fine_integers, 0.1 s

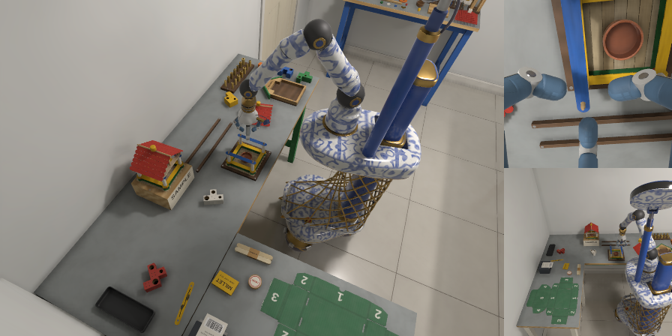R 465 107 131, 0 1 -100, 76 66 0, 40, tips 0 -28 133, 24 14 133, -24 14 133. Base. Camera 296 1075 1183, 9 -59 -80, -98 -18 3
46504,10652,13135,-13009,-28506,-103,3951,0,-2847,13277,2376,1367,13252,-2359,1391,13269,0,0,0

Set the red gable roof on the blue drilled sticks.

46453,5071,12911,-16391,-26715,-116,3981,0,-2904,13257,2346,1415,13268,-2361,1417,13289,-10,11,-1
